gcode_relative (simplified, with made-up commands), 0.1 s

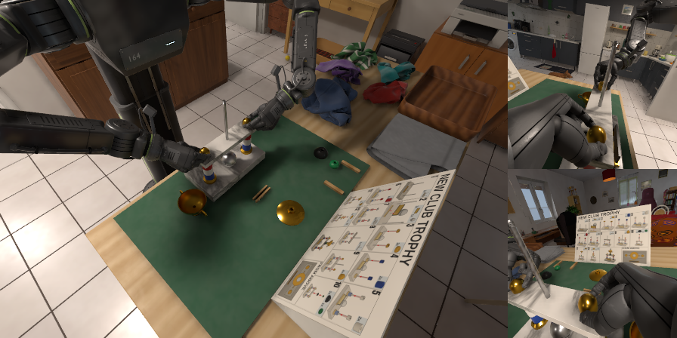R 403 -86 172, -4 77 -64, 100 6 1, 10, tips 11 24 103, 12 55 106, 6 38 53, -9 36 47, -18 35 42. L 405 86 172, -68 -36 -64, -47 88 0, 11, tips 13 -22 104, 13 -53 105, 6 -38 53, -9 -36 47, -18 -35 43. Base. Camera 777 -321 657, -39 47 -79, 74 67 3

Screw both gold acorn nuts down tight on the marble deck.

T1 G91 G1 X0.0 Y0.0 Z0.0 A0.0 B0.0 C0.0 S0.0
T1 M100 (thumb) -6.0 -18.0 9.0
T1 M100 (index) -4.5 20.0 11.5
T2 G91 G1 X1.1 Y0.2 Z1.3 A0.0 B0.0 C0.0 S0.0
T2 M100 (thumb) -0.3 19.0 9.5
T2 M100 (index) -3.9 -18.5 11.0
